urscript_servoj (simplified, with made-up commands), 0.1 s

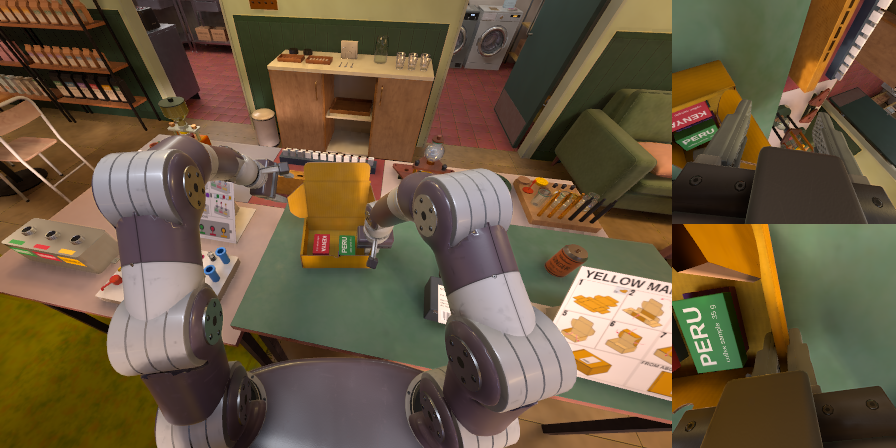R joints -13 13 36 95 -8 23 20, 467 -105 45, 23 0 -97, -1 -100 0, 12. L joints 7 24 11 91 55 36 28, 597 150 186, 52 -42 -75, 79 -10 60, 66. Torso joints 578. Base. Head 0 49. Camera 21 0 679, 66 0 -75, 0 -100 0
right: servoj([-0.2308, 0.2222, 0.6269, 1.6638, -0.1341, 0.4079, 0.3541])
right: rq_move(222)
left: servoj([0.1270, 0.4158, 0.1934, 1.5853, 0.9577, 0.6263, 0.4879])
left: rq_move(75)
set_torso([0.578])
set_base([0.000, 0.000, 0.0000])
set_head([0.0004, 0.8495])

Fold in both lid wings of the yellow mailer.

right: servoj([-0.2308, 0.2250, 0.6248, 1.6609, -0.1338, 0.4149, 0.3552])
right: rq_move(255)
left: servoj([0.1243, 0.4086, 0.2021, 1.5992, 0.9877, 0.6805, 0.4810])
set_base([0.000, 0.000, 0.0002])
